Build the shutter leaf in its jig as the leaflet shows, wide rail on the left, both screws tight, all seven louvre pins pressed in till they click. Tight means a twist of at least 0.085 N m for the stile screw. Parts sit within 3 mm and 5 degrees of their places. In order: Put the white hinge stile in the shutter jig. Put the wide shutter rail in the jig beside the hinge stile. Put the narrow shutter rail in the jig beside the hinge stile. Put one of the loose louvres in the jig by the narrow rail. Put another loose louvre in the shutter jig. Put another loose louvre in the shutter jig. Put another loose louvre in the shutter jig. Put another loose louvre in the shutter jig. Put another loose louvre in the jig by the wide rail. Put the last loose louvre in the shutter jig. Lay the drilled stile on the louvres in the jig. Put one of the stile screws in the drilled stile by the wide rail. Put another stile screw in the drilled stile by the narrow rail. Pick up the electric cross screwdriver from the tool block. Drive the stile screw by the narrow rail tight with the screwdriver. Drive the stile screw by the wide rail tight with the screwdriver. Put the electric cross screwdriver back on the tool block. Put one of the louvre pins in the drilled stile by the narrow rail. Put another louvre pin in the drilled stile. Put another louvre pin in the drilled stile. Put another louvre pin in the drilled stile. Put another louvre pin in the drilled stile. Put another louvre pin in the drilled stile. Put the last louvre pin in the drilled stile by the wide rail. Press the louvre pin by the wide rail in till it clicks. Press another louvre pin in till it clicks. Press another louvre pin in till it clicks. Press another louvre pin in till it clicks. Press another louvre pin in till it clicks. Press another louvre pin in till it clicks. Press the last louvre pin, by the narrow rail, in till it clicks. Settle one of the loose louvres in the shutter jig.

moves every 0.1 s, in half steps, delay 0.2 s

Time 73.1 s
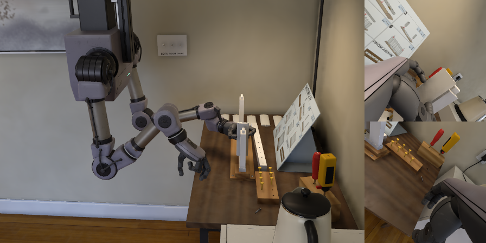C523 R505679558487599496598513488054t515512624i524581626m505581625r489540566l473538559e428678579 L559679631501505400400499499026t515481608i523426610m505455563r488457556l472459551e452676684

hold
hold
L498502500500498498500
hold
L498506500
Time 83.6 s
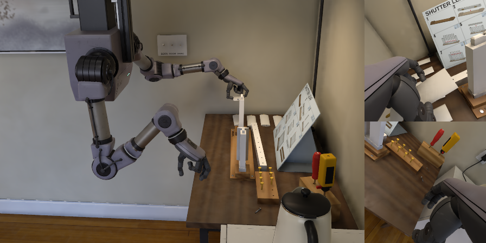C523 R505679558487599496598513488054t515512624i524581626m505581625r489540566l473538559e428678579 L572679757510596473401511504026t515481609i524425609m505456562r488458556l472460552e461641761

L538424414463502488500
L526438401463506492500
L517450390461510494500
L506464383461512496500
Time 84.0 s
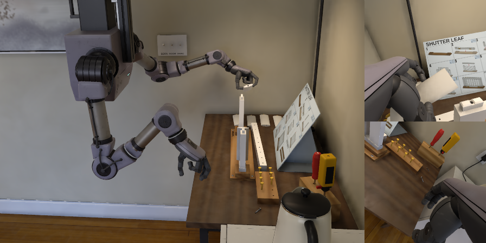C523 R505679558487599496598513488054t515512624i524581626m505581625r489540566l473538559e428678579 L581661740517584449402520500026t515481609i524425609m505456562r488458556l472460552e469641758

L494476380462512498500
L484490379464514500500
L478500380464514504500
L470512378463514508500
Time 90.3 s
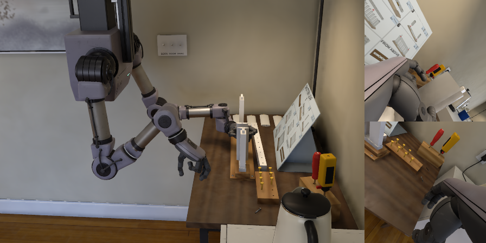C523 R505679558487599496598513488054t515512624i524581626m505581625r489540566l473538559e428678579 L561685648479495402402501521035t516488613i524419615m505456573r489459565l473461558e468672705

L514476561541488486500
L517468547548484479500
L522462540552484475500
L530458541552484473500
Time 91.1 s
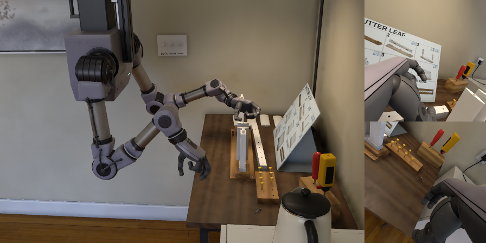C523 R505679558487599496598513488054t515512624i524581626m505581625r489540566l473538559e428678579 L572674673505555416402521507035t516488613i524419615m505456574r489460566l473462559e465670718

L572470595541482490500
L569486604536486498500
L561498606531488505500
L550512614529488507500
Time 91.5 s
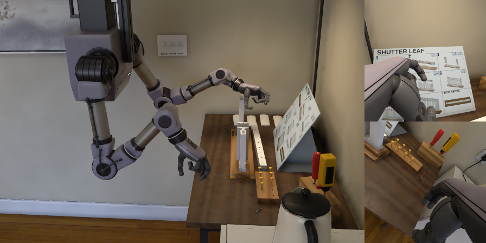C523 R505679558487599496598513488054t515512624i524581626m505581625r489540566l473538559e428678579 L587667692521576439404529503035t516488613i524419615m505456574r489460566l473462559e474665721

L534524617527490509500
L518538615527494511500
L505550614527496511500
L491560607527498511500
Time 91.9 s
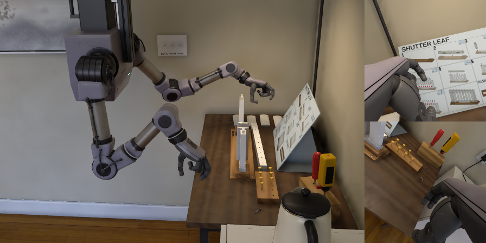C523 R505679558487599496598513488054t515512624i524581626m505581625r489540566l473538559e428678579 L596671717520588457403523501035t516488613i524419615m505456574r489460566l473462559e484657728

L476568603529500511500
L463570594527502511500
L455572589525502512500
L448570586525500510500
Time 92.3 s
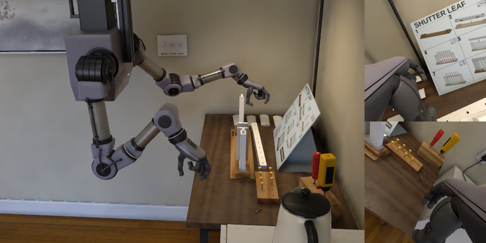C523 R505679558487599496598513488054t515512624i524581626m505581625r489540566l473538559e428678579 L593684740512596476401514505035t516488613i524419615m505456574r489460566l473462559e485652735

L444566580523500510500
L444558568517498510500
L451546555513498509500
L460532542511498507500
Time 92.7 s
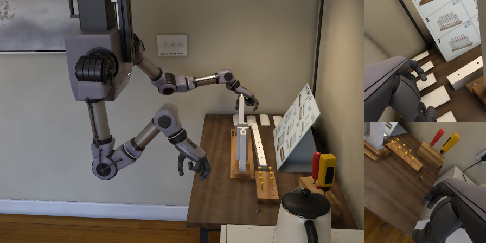C523 R505679558487599496598513488054t515512624i524581626m505581625r489540566l473538559e428678579 L581699759505600493400505507035t516488613i524419615m505456574r489460566l473462559e478652741

L473520527506498503500
L483514516504498502500
L491508509502500502500
L496504504
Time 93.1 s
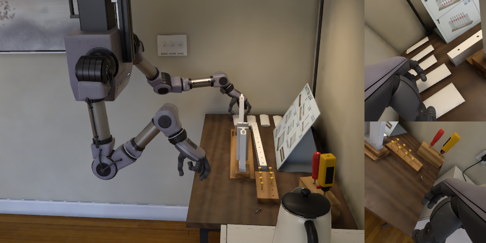C523 R505679558487599496598513488054t515512624i524581626m505581625r489540566l473538559e428678579 L573705767501600499400501505035t516488613i524419615m505456574r489460566l473462559e472653745

hold
L500500500
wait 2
L500514500
L500528500502500500500
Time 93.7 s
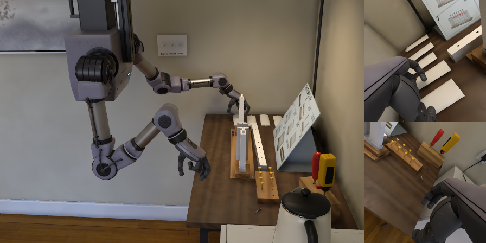C523 R505679558487599496598513488054t515512624i524581626m505581625r489540566l473538559e428678579 L573706768500600500400500506035t516488613i524419615m505456574r489460566l473462559e472653745

L500536498
L500538498
L498536500
L498530500
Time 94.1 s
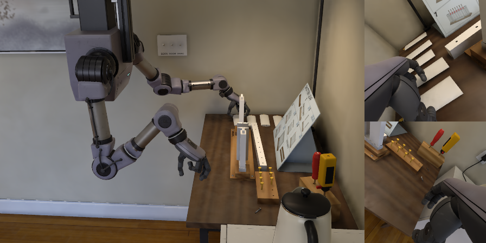C523 R505679558487599496598513488054t515512624i524581626m505581625r489540566l473538559e428678579 L573710768500600500400500506035t516488613i524419615m505456574r489460566l473462559e473654743

L500522500500498500500
L500516500
L500510500
Li500498500
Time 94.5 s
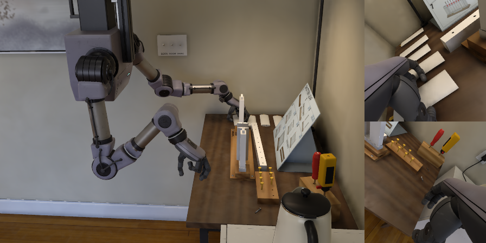C523 R505679558487599496598513488054t515512624i524581626m505581625r489540566l473538559e428678579 L572717768500600500400500505035t516488613i524419615m505456574r489460566l473462559e474655741

hold
Lt499500501i500498501
Lt499498498i500501498
L498510500t500495496i500504496
L498512500i500505496
L498512500t500495498i500505498
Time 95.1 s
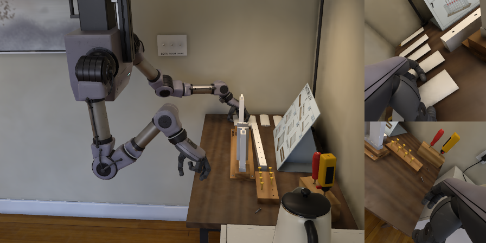C523 R505679558487599496598513488054t515512624i524581626m505581625r489540566l473538559e428678579 L573717768500600500400500505035t516488612i524420613m505456574r489460566l473462559e475655741

L498510500i500502500
Lt500495500i500502500
L496510498t500492499i500505499m500500497r500500497l500500498
Lt500489499i499507499
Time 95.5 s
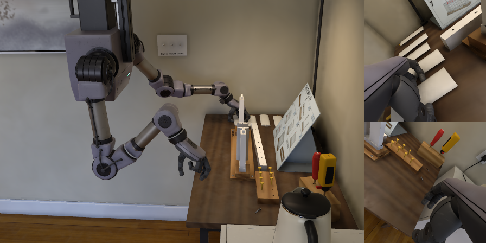C523 R505679558487599496598513488054t515512624i524581626m505581625r489540566l473538559e428678579 L573719768500600500400500505028t516484608i524424609m505456574r489460566l473462559e475655740

L496508498m500500497r500500497l500500497
L494498499t501491499m500500497r500500497
L496488498m500500497l500500498
L498474500i499508498m500500497r500500497l500500498
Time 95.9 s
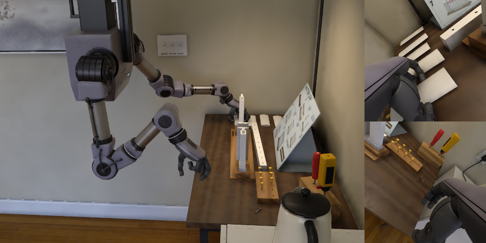C523 R505679558487599496598513488054t515512624i524581626m505581625r489540566l473538559e428678579 L573719768500600500400500505026t515482608i524424609m505456571r489460563l473462557e475655740

L500462502
L500456502m500500497r500499497l500499498
L500456500
L500458500m500500497r500499498l500499498
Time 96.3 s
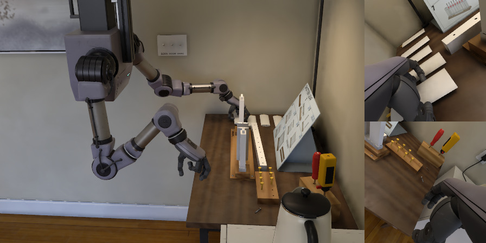C523 R505679558487599496598513488054t515512624i524581626m505581625r489540566l473538559e428678579 L572714768500600500400500505025t515481608i524424610m505456568r489460560l473462554e473655742

L500466500
L500480500m500499498r500499498l500499498
hold
L500500500
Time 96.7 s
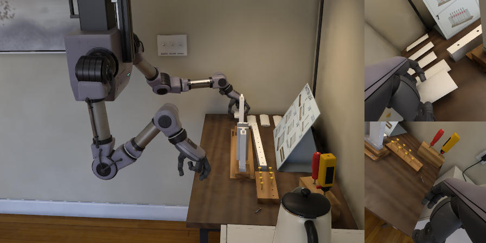C523 R505679558487599496598513488054t515512624i524581626m505581625r489540566l473538559e428678579 L572705768500600501400500505025t515481609i524424610m505456564r488458557l473461552e471653746

hold
hold
hold
L513478487494498499500
L523454474486496497500
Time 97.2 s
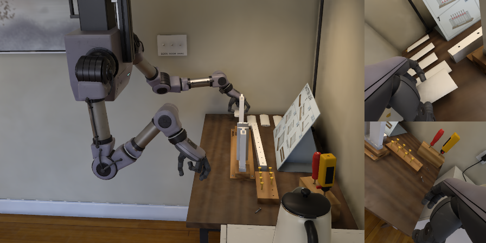C523 R505679558487599496598513488054t515512624i524581626m505581625r489540566l473538559e428678579 L572705768500600500400500505026t515481609i524424610m505455563r488458556l472460551e471653746

L534430462478492498500
L538422458474490499500
L541410448470490497500
L540404440465492495500
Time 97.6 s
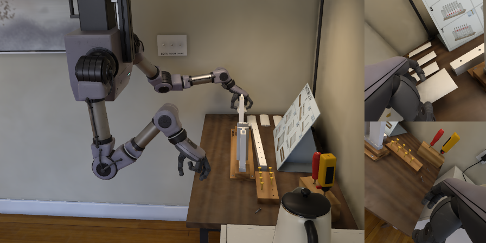C523 R505679558487599496598513488054t515512624i524581626m505581625r489540566l473538559e428678579 L577696763501600491400501501026t515481609i524424610m505455563r488458556l472460551e474651746

L535402432463492496500
L531408427464494498500
L524418417464496498500
L519422408461498496500
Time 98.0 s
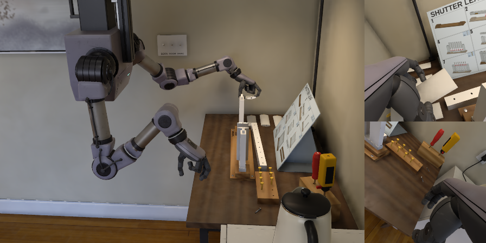C523 R505679558487599496598513488054t515512624i524581626m505581625r489540566l473538559e428678579 L585676749506594468400504494026t515481609i524424610m505455563r488458556l472460551e480647746

L508436399461502496500
L497450394461504496500
L487466389460506498500
L476478384458510498500
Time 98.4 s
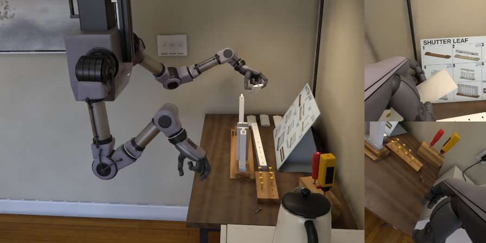C523 R505679558487599496598513488054t515512624i524581626m505581625r489540566l473538559e428678579 L589659729508582444400504492026t515481609i524424610m505455563r488458556l472460551e483646743

L466494385460514498500
L457508388460514500500
L449524391458514502500
L443536395454514505500
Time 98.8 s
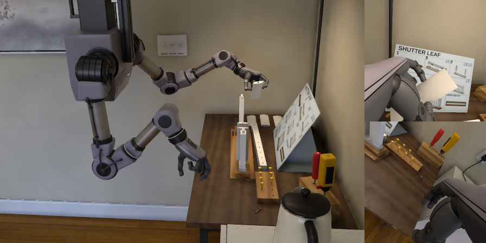C523 R505679558487599496598513488054t515512624i524581626m505581625r489540566l473538559e428678579 L585653704505563422400504497026t515481609i524424610m505455563r488458556l472460551e480652739

L442550403454514507500
L443564409453514509500
L454574418453514511500
L462582425455514513500
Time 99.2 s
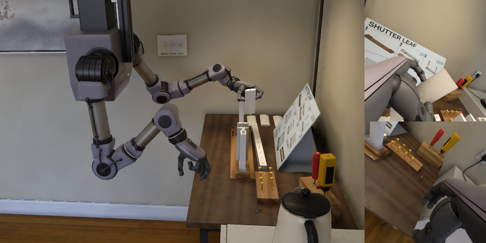C523 R505679558487599496598513488054t515512624i524581626m505581625r489540566l473538559e428678579 L573659681495535406400501506026t515481609i524424610m505455563r488458556l472460551e470662732

L475572434467512509500t502493498m500500499r500499500l500499500
L484552445479508506500
L492532461490504503500
L495520472
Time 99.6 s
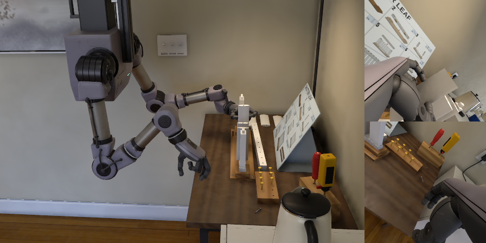C523 R505679558487599496598513488054t515512624i524581626m505581625r489540566l473538559e428678580 L564673664484503401401497516026t515481608i524424610m505455563r488457556l472460551e466669720

L498510484
L499506490
L500502496
hold
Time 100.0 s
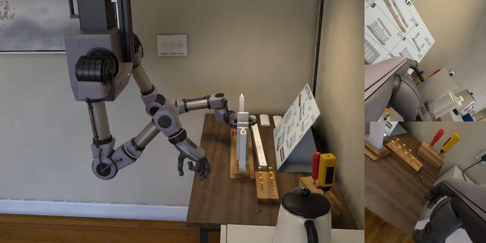C523 R505679558487599496598513488054t515512624i524581626m505581625r489540566l473538559e428678579 L562678657482498402402497518026t515481608i524424610m505455562r488457556l472459551e466671714

hold
L500500500498500500500
L498500500496502500500
L498502500496502498500
L500506500
